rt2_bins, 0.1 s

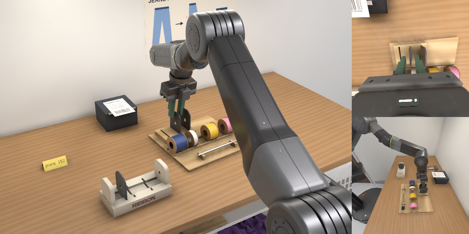R 574 -554 96, 15 -9 -98, -50 -86 0, 24. Camera 60 507 737, 38 -79 -49, -90 -44 1

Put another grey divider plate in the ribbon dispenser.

0 128 128 128 128 128 128 200
